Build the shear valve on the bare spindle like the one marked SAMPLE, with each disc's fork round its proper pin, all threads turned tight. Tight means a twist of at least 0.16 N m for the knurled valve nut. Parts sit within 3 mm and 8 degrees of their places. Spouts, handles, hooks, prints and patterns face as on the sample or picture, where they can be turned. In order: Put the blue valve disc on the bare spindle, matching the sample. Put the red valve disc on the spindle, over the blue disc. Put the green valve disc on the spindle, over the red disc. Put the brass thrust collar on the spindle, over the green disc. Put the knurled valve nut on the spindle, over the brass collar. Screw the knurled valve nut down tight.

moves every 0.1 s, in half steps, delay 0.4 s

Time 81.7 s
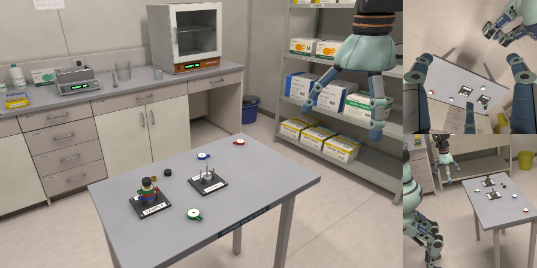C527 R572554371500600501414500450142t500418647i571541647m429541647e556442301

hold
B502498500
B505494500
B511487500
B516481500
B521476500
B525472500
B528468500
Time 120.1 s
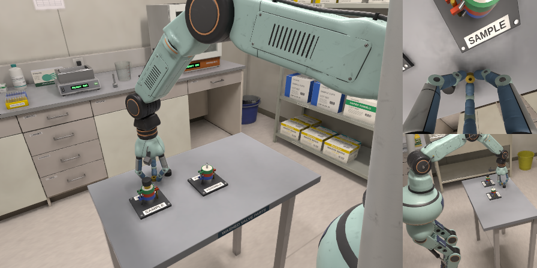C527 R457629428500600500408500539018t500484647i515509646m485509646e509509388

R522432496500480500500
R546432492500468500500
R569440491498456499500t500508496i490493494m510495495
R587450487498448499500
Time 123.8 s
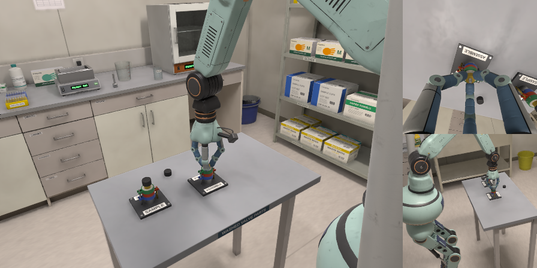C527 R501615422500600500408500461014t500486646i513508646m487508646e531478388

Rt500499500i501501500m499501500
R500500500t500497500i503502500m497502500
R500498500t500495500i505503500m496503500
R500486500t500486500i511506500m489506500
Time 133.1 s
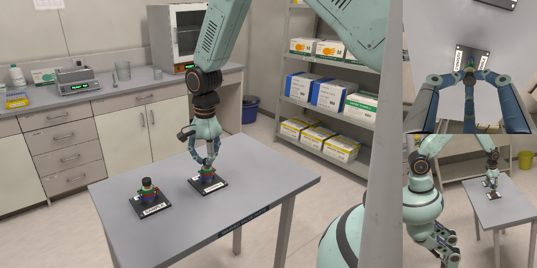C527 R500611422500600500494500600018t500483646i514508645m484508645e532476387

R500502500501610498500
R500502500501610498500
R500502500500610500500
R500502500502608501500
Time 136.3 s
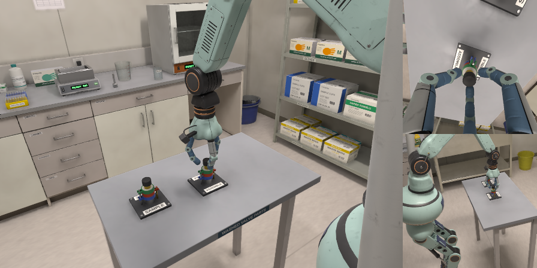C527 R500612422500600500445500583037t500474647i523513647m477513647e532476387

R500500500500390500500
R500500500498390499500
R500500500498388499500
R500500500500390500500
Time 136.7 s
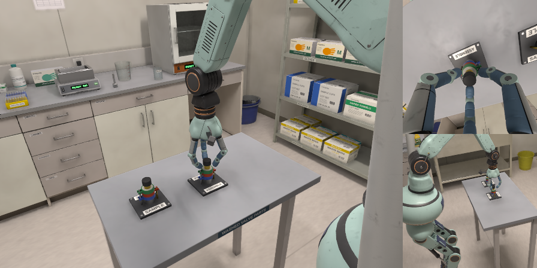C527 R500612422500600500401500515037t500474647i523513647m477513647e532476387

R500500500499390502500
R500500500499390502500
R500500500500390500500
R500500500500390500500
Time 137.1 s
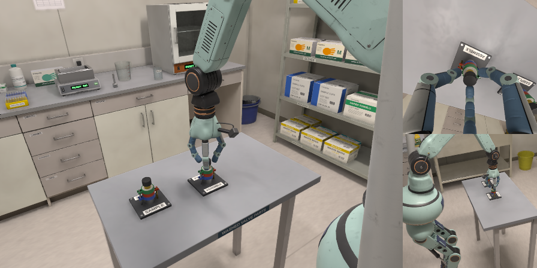C527 R500612422500600500423500437037t500474647i523513647m477513647e532476387

R500500500500390500500
R500500500500398500500
R500500500500436500500
hold
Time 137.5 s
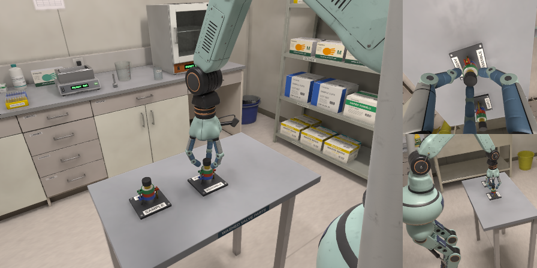C527 R500612422500600500495500400037t500474647i523513647m477513647e532476387

hold
R500500500500500500500
hold
Rt500506500i495497500m504498500
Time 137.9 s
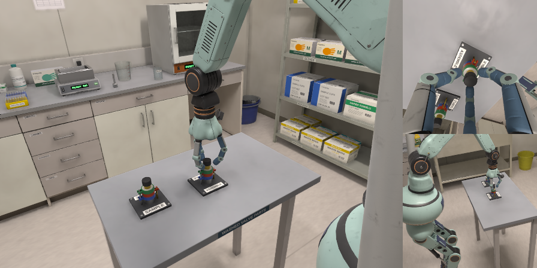C527 R500612422500600500552500415037t500474647i523513647m477513647e532476387

R500500500500504500500
R500500500500508500500t500506500i495497500m504498500
R500500500500508500500t500505500i495497500m504497500
R500500500500506500500i496498500m504497500
R500502500500508500500t500501499i498499499m501499499
R500502500500518500500t500504498i494497497m505498498
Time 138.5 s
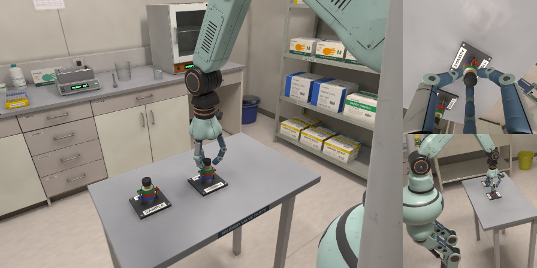C527 R500612422500600500551500414028t500479647i519511647m480512647e532476387

R500502500500552500500t500507496i490494494m508496495
R500500500500588500500t500509496i488494494m510494495
R500500500500606500500t500509496i487494494m510493495
R498500499500610500500t500510496i486493493m511493494
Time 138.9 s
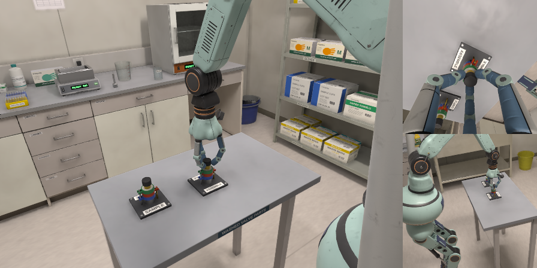C527 R500612422500600500546500411022t500482647i517510647m483510647e532476387

R498500499500608500500t500511495i484492492m512492493
R498500499501608498500m512492493
R498500499501610498500
R498498499502608501500
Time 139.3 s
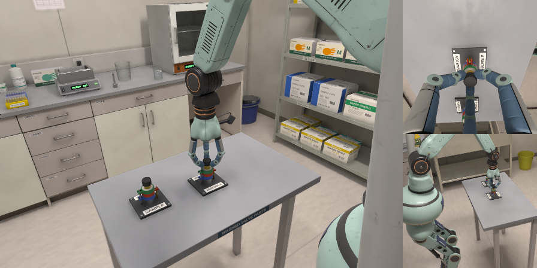C527 R500612422500600500480500402019t500483646i516509646m485509645e532476387

R498498499502608501500
R498500501500608500500
R498500501500610500500
R498498501500610500500
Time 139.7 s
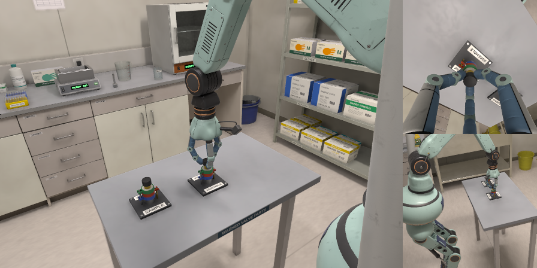C527 R500612422500600500414500448019t500483646i516508646m485509645e532476387

R498498501500608500500
R498500501502610501500
R498498501502608499500
R498498501501608498500
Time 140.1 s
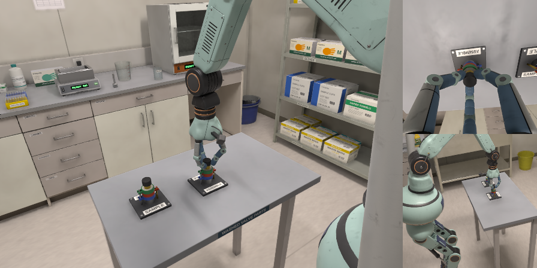C527 R500612421500600500404500528019t500483646i516508646m485508645e532476387

R499500502500608500500
R499498502502608501500
R499498502502610501500
R499498502502610501500
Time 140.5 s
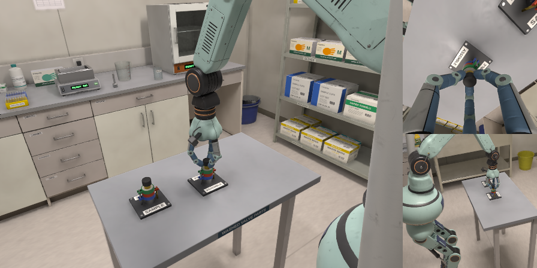C527 R500612421501600500455500590019t500483646i515508646m484508645e531476387

R500498500500608500500
R500498500500608500500
R499498502501610498500
R500498500501610498500
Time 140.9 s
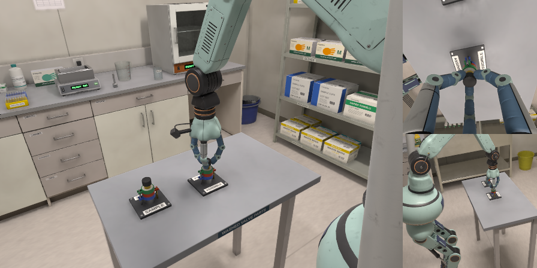C527 R500612421500600500535500594019t500483646i515508646m484508645e532476387

R500498500502608499500
R500498500502608499500
R500498500500608500500
R500498500500602500500
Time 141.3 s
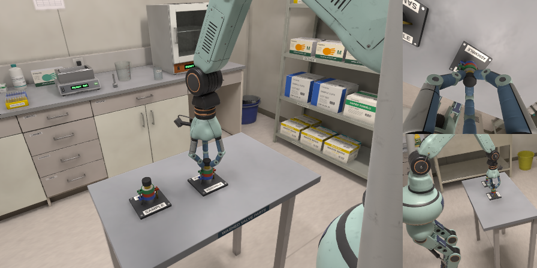C527 R500612422500600500593500537019t500483646i515508646m484508645e531476387

R500498500500564500500
R498498499500522500500
Rt500510495i487494493m510493495
Rt500508496i490495495m507494496
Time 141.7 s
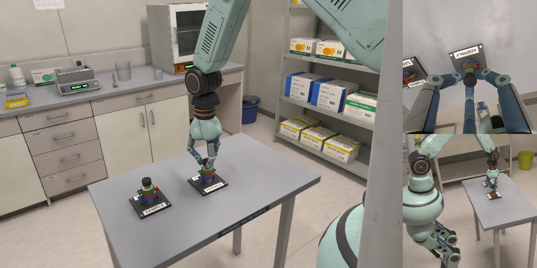C527 R500612422500600500591500458019t500483646i515508646m484509645e532476387

R500498500t500506497i491496496m506495497
R500498500500494500500t500502499i497498499m502498499
R500498500500492500500t500499500i501500500m500501500
R500500500500494500500t500497500i503501500m498502500
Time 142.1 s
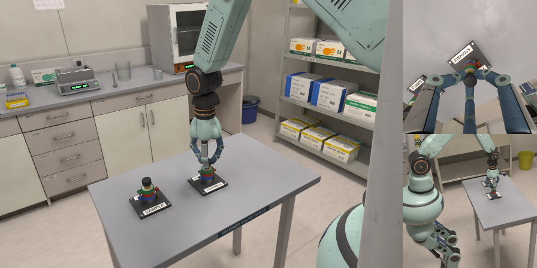C527 R500612422500600500581500442019t500483646i516509646m484509646e531476387

R500500500500488500500t500495500i504502500m496502500
R500500500500452500500t500492500i506503500m493504500
R500500500500412500500i505503500m495503501
R500500500500394500500m498502501
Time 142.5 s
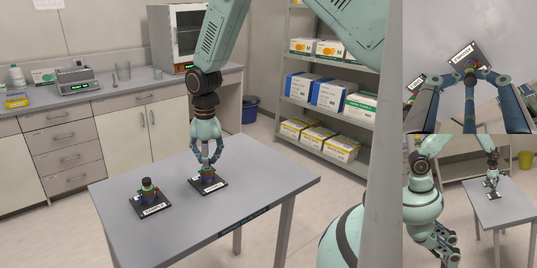C527 R500612422500600500583500445022t500482646i517510647m483510646e531476387

R501500498498390501500
R500500500498390501500
R500500500500390500500
R500500500500390500500
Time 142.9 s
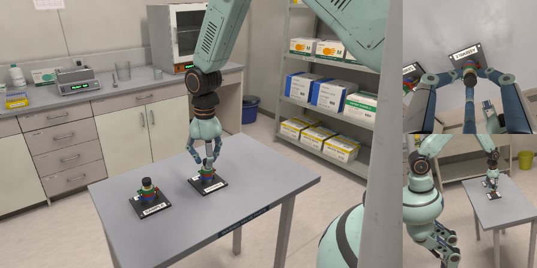C527 R500612422500600500599500487036t500474646i522513647m477513646e531476387

R500500500499390502500
R500500500499390502500
R500500500500390500500
R500500500500390500500
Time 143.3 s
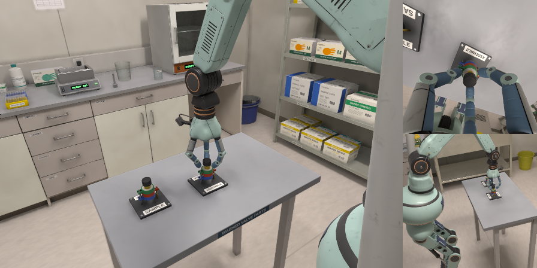C527 R500612422500600500576500565037t500474646i523513647m478513647e531476387

R500500500498390499500
R500500500498390499500
R500500500500390500500
R500500500499392502500
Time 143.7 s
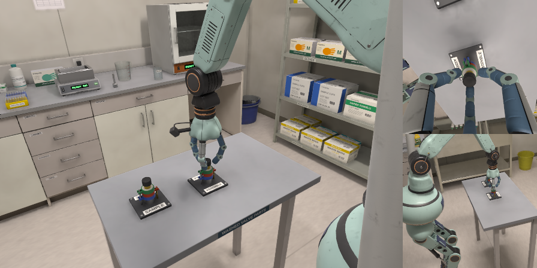C527 R500612422500600500502500600037t500474646i523513647m478513647e531476387

R500500500498390501500
R500500500500390500500
R500500500500390500500
R500500500500392500500
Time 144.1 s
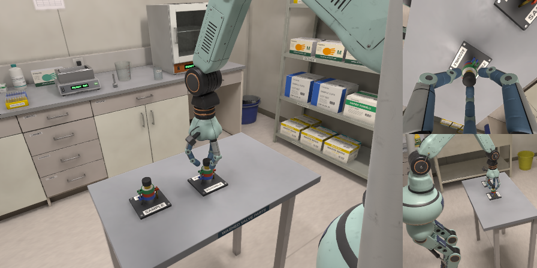C527 R500612422500600500428500569037t500474646i523513647m478513647e532476387

R500500500500390500500
R500500500500390500500
R500500500500390500500
R500500500498392499500
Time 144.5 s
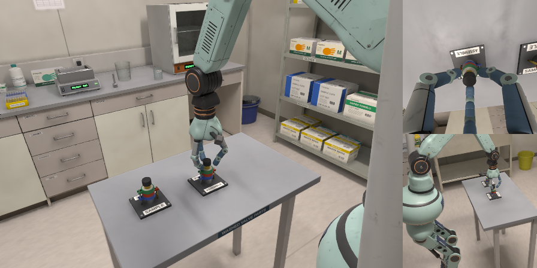C527 R500612421500600500400500503037t500474646i523513647m478513647e531476387

R500500500498392499500
R500500500499388502500
R500500500499388502500
R500500500500390500500
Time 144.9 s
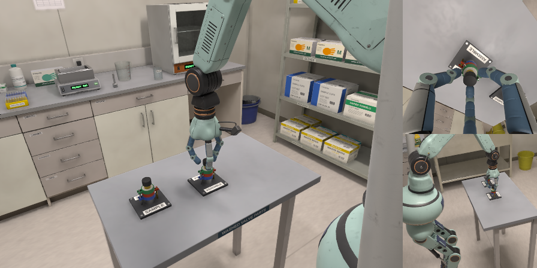C527 R500612422500600500438500422037t500474646i523513647m478513647e531476387

R500500500500396500500
R500500500500436500500
hold
hold
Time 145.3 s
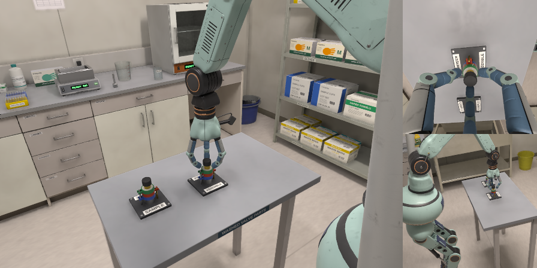C527 R500612422500600500517500401037t500474646i523513647m478513647e531476387

hold
R500500500500504500500t500510501i495497500m505497500
R500500500500508500500
R500500500500508500500t500505500m505497500
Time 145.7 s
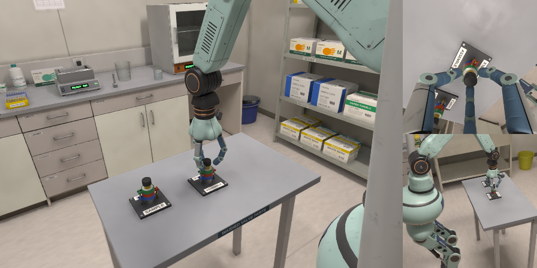C527 R500612422500600500553500415037t500474646i523513647m478513647e531476387

R500500500500506500500t500503500i495497500m505497500
R500500500500508500500t500503499i499499499m502499499
R500502500500518500500t500507498i494497497m506496497
R500502500500552500500t500511495i489494494m511493493
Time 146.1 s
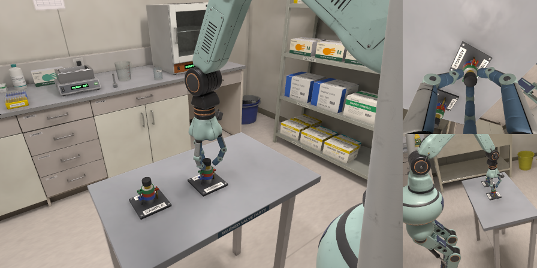C527 R500612422500600500550500413026t500481647i519511647m481511647e531476387

R500500500500590500500t500514493i484491491m515491491
R500500500500606500500m514491492
R501500498500610500500i485492492
R501498498500608500500
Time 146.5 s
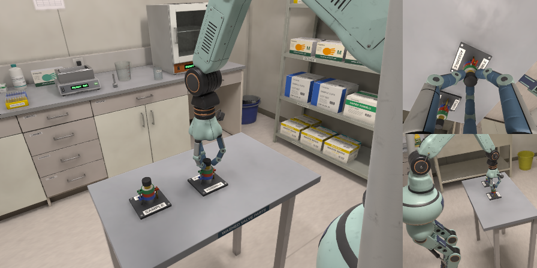C527 R500612422500600500538500407021t500483647i517510646m484510646e531476387

R500498500501608498500i485493493
R498498499501608498500
R499498498500610500500
R498498499500610500500
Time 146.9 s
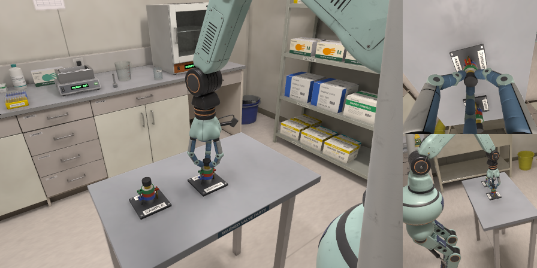C527 R500612422500600500461500408019t500484646i517509645m486509645e532476387

R498498499500610500500
R498498499502608501500
R498498499502610499500
R496498499501610498500
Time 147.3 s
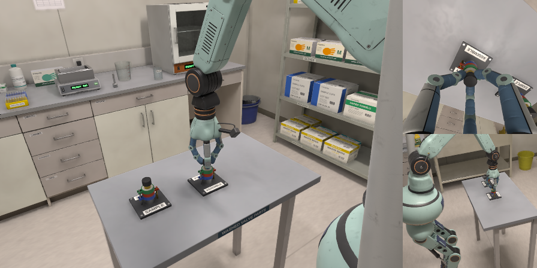C527 R500612422500600500406500467019t500483646i516508646m485509645e531476387

R496498501500610500500
R498498501502608501500
R498498501502608501500t500514493i486494493m513492493
R498498501502608501500
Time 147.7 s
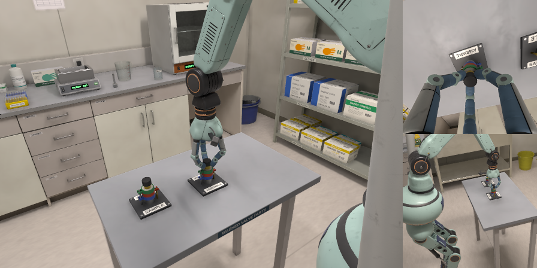C527 R500612421501600500412500547019t500483646i516509646m485509646e531476387

R498498501502610501500
R498498501500610500500
R497498503500608500500
R499498504502610501500
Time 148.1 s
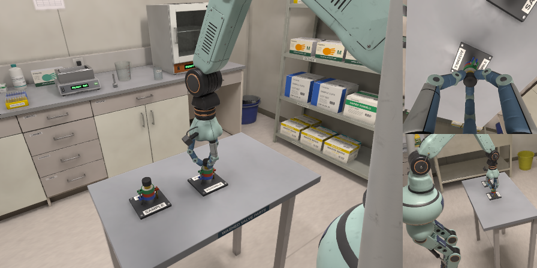C527 R500612421500600500474500596019t500483646i516509646m485509646e531476387

R499498502502610501500
R499498502500610500500
R499498502501608498500
R499498502502610499500
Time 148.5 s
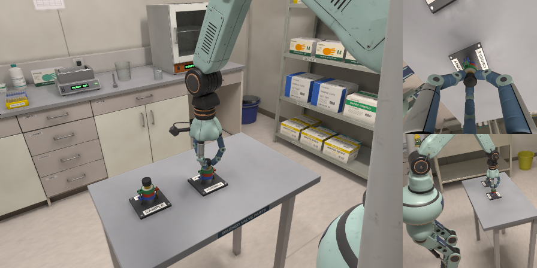C527 R500612421500600500553500585019t500484646i515509646m484508646e531476387

R499498502502610499500
R500498500500608500500m515492492
R500498500500602500500
R502498501500562500500
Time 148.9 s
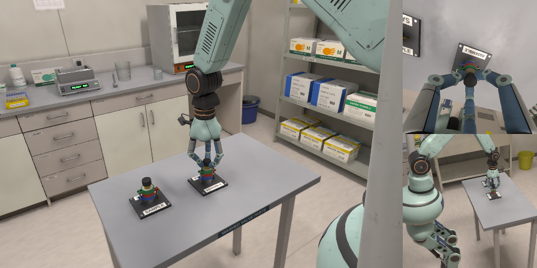C527 R500612421500600500598500517019t500484646i515510646m484509646e531476387

R500498500500520500500
hold
hold
hold
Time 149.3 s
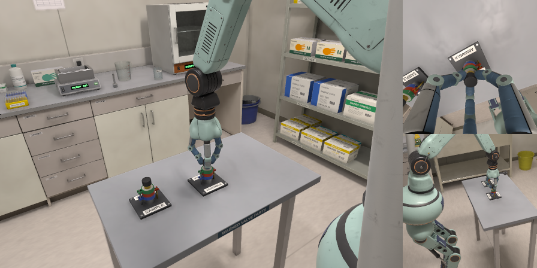C527 R500612422500600500584500445019t500484646i516510646m485509646e531476387

hold
hold
R501496498
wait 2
R502496501500496500500t500510495i489494494m511494494
R502496501500492500500t500503498i496498498m504498498
R501496498500494500500t500499500i501501500m499501500
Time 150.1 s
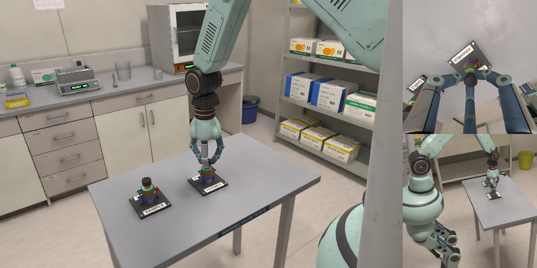C527 R500612422500600500582500442019t500484646i516510646m485509646e531476387

R501496498500490500500t500497500i503502500m498502500
R500498500500452500500t500496500i504502500m496503500
R500498500500412500500t500492500i507503500m494504500
R500500500500394500500i504502500m495503500
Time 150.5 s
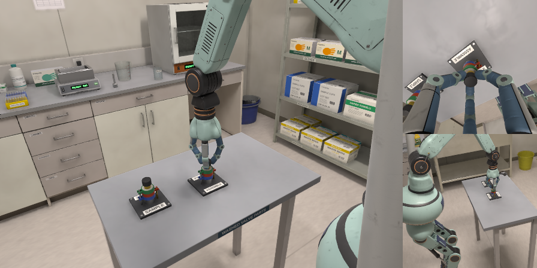C527 R500612421500600500584500445021t500483646i517510646m484510646e531476387

R500500500500390500500m497501500
R500502500499390502500
R500500500498390501500
R500500500498390499500
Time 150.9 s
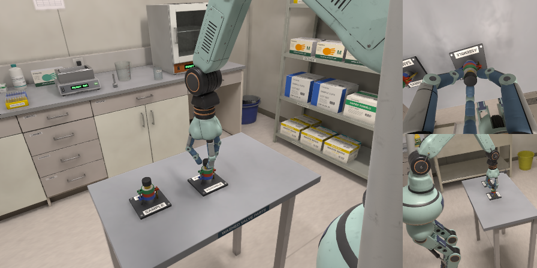C527 R500612422500600500600500497034t500475647i522513646m479513646e531476387

R500500500500392500500
R500500500499392502500
R500500500499390502500
R500500500500390500500
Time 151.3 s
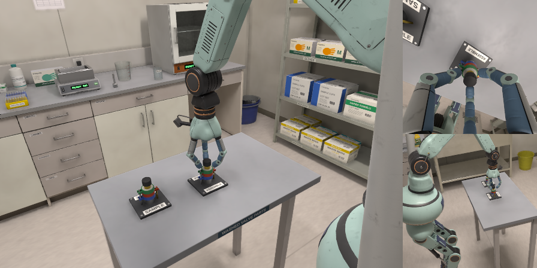C527 R500612422500600500569500573036t500474647i522513646m478513646e531476387

R500500500500390500500
R500500500498390499500
R500500500498390499500
R500500500500390500500
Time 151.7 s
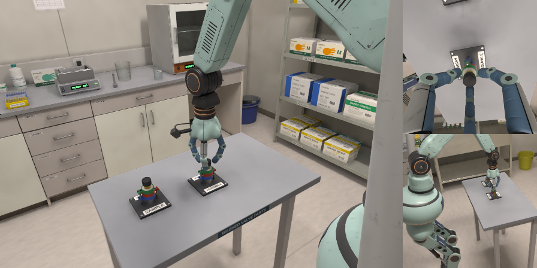C527 R500612421500600500493500600036t500474647i522513646m478513646e532476387

R500500500499390502500
R500500500499390502500
R500500500500390500500
R500500500500392500500
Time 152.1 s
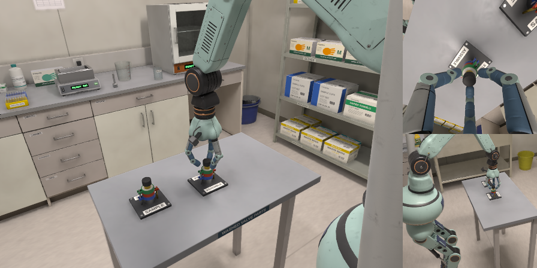C527 R500612421500600500421500562036t500474647i522513646m478513646e531476387

R500500500500390500500
R500500500500392500500
R500500500498390499500
R500500500498390499500
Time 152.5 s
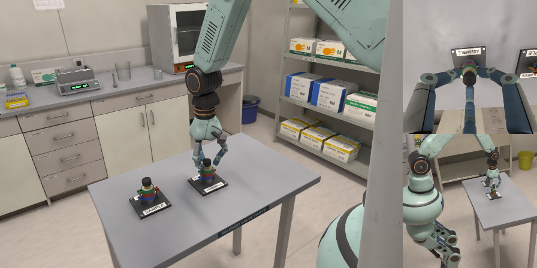C527 R500612421500600500400500493036t500474647i522513646m478513646e532476387

R500500500500390500500
R500500500499390502500
R500500500499388502500
R500500500500390500500
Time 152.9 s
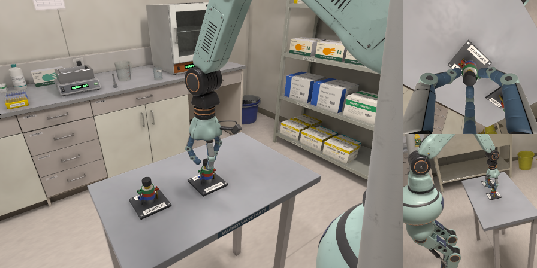C527 R500612421500600500446500416036t500474647i522513646m478513646e531476387

R500500500500400500500
R500500500500436500500
R500500500500478500500
hold
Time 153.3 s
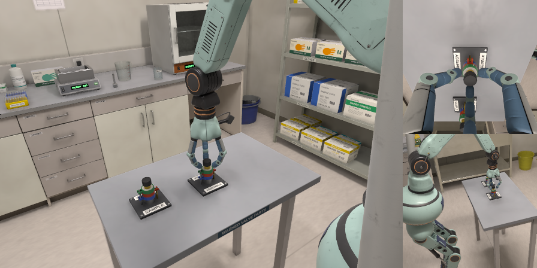C527 R500612421500600500526500403036t500474647i522513646m478513646e531476387

hold
hold
hold
R500502500
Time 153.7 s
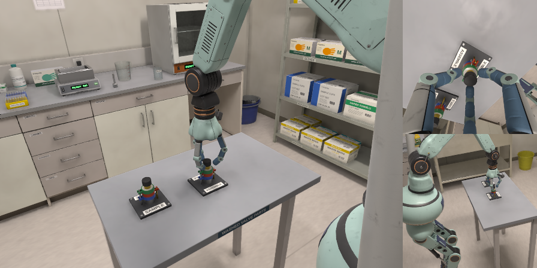C527 R500612421500600500552500415036t500474647i522513646m478513646e531476387

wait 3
R500500500500504500500t500505500i492495500m504498500
R500500500500508500500
R500500500500506500500t500505500i497498500
R500500500500506500500t500505500i499499500m504498500
